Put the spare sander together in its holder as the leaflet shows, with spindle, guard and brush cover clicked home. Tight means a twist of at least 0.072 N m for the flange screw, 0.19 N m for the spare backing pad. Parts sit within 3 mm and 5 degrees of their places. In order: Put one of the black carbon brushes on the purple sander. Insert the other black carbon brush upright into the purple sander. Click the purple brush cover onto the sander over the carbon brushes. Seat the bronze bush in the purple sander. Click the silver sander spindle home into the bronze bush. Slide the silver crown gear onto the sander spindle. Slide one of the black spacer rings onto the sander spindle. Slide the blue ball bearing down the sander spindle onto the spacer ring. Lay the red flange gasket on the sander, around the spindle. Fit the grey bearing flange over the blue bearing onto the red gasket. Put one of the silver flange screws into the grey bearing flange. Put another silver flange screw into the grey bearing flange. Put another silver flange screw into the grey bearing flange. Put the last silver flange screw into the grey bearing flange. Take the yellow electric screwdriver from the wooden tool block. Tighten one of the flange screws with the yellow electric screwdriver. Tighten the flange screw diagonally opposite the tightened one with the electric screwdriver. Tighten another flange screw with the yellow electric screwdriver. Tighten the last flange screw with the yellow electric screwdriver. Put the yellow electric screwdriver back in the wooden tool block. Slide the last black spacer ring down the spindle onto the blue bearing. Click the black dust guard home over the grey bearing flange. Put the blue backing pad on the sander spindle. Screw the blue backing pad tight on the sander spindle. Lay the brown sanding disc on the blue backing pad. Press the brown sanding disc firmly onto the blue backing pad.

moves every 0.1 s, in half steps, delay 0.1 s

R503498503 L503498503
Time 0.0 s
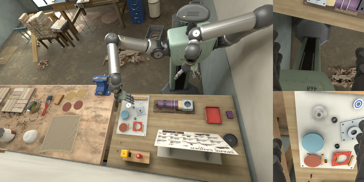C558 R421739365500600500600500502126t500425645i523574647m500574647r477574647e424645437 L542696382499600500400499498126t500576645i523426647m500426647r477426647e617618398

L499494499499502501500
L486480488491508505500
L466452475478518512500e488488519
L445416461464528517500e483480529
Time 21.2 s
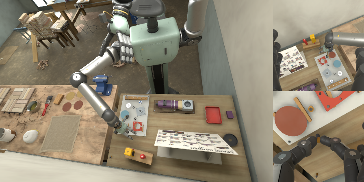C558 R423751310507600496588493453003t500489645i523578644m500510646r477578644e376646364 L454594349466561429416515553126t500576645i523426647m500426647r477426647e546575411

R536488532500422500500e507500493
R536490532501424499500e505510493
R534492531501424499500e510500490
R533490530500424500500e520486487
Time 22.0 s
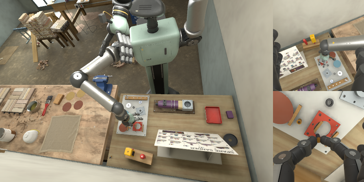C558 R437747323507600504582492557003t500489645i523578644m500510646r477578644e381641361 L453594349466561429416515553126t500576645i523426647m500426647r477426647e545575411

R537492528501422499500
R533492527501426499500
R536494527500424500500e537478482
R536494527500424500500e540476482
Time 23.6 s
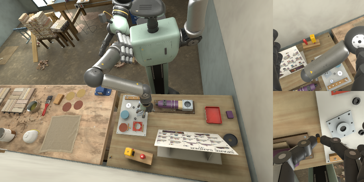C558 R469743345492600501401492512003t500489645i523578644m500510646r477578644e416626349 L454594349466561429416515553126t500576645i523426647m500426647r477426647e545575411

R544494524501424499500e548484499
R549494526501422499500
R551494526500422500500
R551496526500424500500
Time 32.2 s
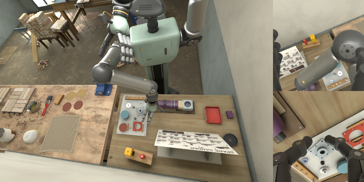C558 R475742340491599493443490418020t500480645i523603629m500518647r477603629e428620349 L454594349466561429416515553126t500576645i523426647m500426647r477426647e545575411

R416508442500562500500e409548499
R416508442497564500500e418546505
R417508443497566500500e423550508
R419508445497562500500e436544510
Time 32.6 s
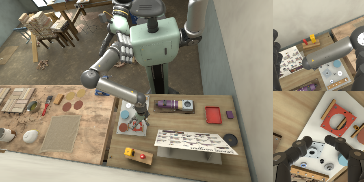C558 R456744326490599498412490454020t500480645i523603629m500518647r477603629e408629350 L453594349466561429416515553126t500576645i523426647m500426647r477426647e545575411

R419508445499562501500
R419510445499562501500
R419512442497562500500
R416512442497560500500
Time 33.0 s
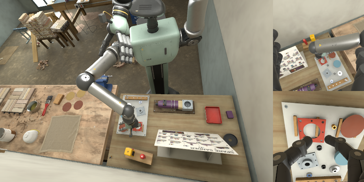C558 R438746313491600502400491501020t500480645i523603629m500518647r477603629e396637352 L453594349466561429416515553126t500576645i523426647m500426647r477426647e545575411

R413514442497558500500
R410518439496556501500
R419524442496548501500
R427526448499540501500e506544489
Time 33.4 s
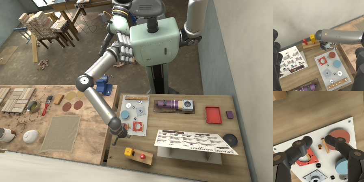C558 R418750300492600504410491543020t500480645i523603629m500518647r477603629e391643354 L453594349466561429416515553126t500576645i523426647m500426647r477426647e545575411

R446526463499528501500e510542488
R465528477499518501500
R485518490497508500500
R496506498
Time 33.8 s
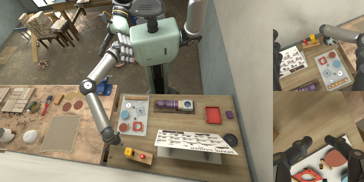C558 R408756292493600506419491559020t500480645i523603629m500518647r477603629e392651352 L453594349466561429416515553126t500576645i523426647m500426647r477426647e546575411

hold
hold
hold
hold
hold
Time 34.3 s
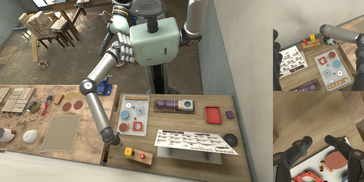C558 R407757292493600505420492559020t500480645i523603629m500518647r477603629e392652352 L453594350466561428416515553126t500576645i523426647m500426647r477426647e546575411

R504498502
hold
hold
hold
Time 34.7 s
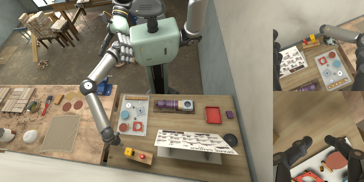C558 R408757292493600505420492559020t500480645i523603629m500518647r477603629e392652352 L453594349466561429416515553126t500576645i523426647m500426647r477426647e546575411

Rt500498500m500502500
Rt500486504m500514503
Rt500469505m500534504
Rt500454502m500548501
Rt500456497m500543497
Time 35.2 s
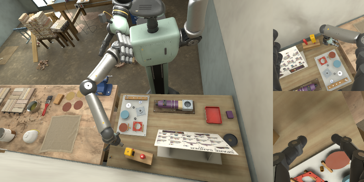C558 R408757292493600505420492559057t500464650i523603629m500538651r477603629e392652352 L453594349466561429416515553126t500576645i523426647m500426647r477426647e546575411

hold
Rt500481494m500512496
Rt500491497
hold
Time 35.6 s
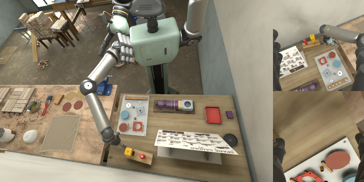C558 R408757292493600505420492559126t500428646i523603629m500573647r477603629e392652352 L453594349466561429416515553126t500576645i523426647m500426647r477426647e546575411

R501498501t500501500m500498500
R499498499497502503500t500506500m500494500
R496498498496502504500t500509500m500491500
R496496496496502504500t500510499m500490499
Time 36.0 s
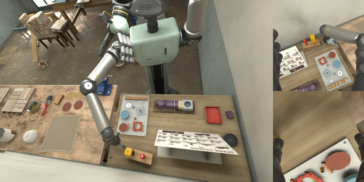C558 R407758291493600504420492560126t500428646i523603629m500571647r477603629e392652352 L453594349466561429416515553126t500576645i523426647m500426647r477426647e546575411

R495496494496502504500t500509499m500489499
R495496491496502504500t500508500m500489500
R493496490495502507500t500507500m500489500
R493496487494504508500t500506500m500489501
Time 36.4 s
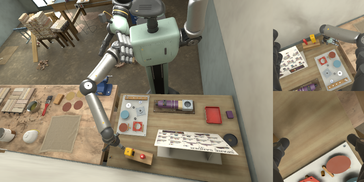C558 R405757289489599501422491562099t500439645i523603629m500556646r477603629e392651352 L453594349466561429416515553126t500576645i523426647m500426647r477426647e546575411

R492498486493504507500t500506500m500488499
R489498485491504508500t500507499m500488494
R488498484491506511500t500508500m500488490
R488498481491506511500t500509499m500489486
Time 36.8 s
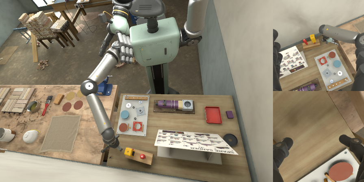C558 R403757285483598496425490565077t500446645i523603629m500541644r477603629e394652351 L453594349466561429416515553126t500576645i523426647m500426647r477426647e546575411

R488498478491506511500t500509497m500490489
R487500480491506511500t500509494m500490493
R487502480491504511500t500509491m500490497e510520493
R487502480491506511500t500509488m500490499e510524493
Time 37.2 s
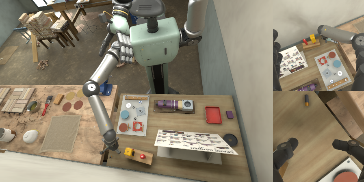C558 R400758280475596491428488569054t500457642i523603629m500528631r477603629e397653349 L454594349466561429416515553126t500576645i523426647m500426647r477426647e545575411

R487504483491506511500t500510488m500489500e514520492
R489504480491506511500t500510492m500495500e520522489
R489506480491506511500t500508496m500495500
R491506484493504510500t500507499m500497500
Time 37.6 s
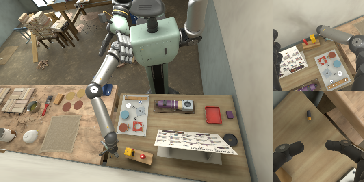C558 R397759276468594487432487572033t500467630i523603629m500519631r477603629e399657348 L453594349466561429416515553126t500576645i523426647m500426647r477426647e545575411

R489506485493504510500t500506500
R489506485493504510500t500507501
R492506486494504508500
R492506488494504508500t500505500
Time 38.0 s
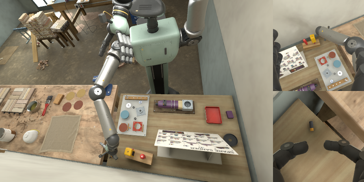C558 R394761272461591483435486575024t500475629i523603629m500516631r477603629e403660346 L453594349466561429416515553126t500576645i523426647m500426647r477426647e546575411

R493504490495504507500t500505500
R493504490494504505500e516526494
R495504491494504505500t500500499m500499499e513528496
R495504494497502506500t500502498i500497503m500495498r500497503e514526498
